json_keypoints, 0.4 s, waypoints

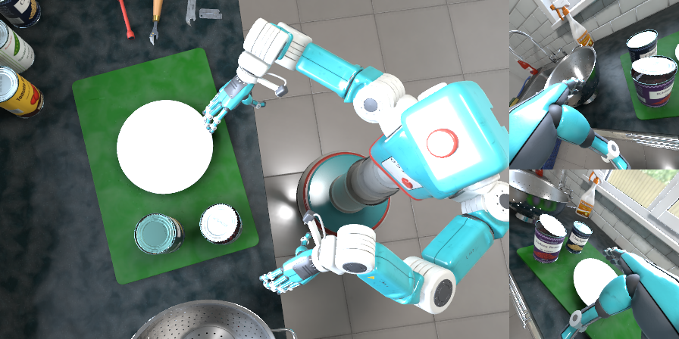R 288 -306 189, 21 37 -91, 96 -25 12, 63, tips 10 -25 70, 14 87 70, 2 88 71, -8 88 68, -21 83 55. L 400 -61 194, 1 -35 -94, -100 -1 -1, 63, tips 10 25 70, 14 -88 70, 3 -88 71, -8 -88 68, -20 -83 55. Camera 427 -112 1010, -12 -12 -99, -73 69 0
{"right": {"points": [261.9, -349.8, 297.3, 247.5, -295.3, 183.4, 327.5, -316.4, 193.8], "thumb": [10.1, -24.7, 69.5], "index": [13.8, 87.1, 70.3], "middle": [2.5, 88.0, 70.7], "ring": [-8.4, 88.2, 68.4], "little": [-20.6, 82.6, 55.0]}, "left": {"points": [398.9, -18.9, 306.3, 358.1, -61.6, 193.8, 441.5, -60.9, 194.2], "thumb": [10.0, 24.7, 69.9], "index": [14.0, -87.6, 70.1], "middle": [2.5, -88.3, 70.7], "ring": [-8.4, -88.3, 68.1], "little": [-20.3, -82.7, 54.8]}}

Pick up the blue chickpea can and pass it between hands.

{"right": {"points": [284.7, -387.1, 245.0, 302.8, -296.4, 157.9, 374.2, -337.7, 169.7], "thumb": [9.6, -24.8, 69.5], "index": [13.8, 86.8, 70.1], "middle": [2.5, 88.2, 70.6], "ring": [-8.3, 87.6, 69.1], "little": [-20.5, 82.4, 54.8]}, "left": {"points": [413.6, -0.7, 251.8, 373.7, -75.3, 157.0, 457.0, -73.8, 157.4], "thumb": [9.9, 25.2, 69.3], "index": [13.8, -87.8, 70.1], "middle": [2.6, -88.3, 70.6], "ring": [-8.4, -87.7, 67.9], "little": [-20.3, -83.1, 53.8]}}
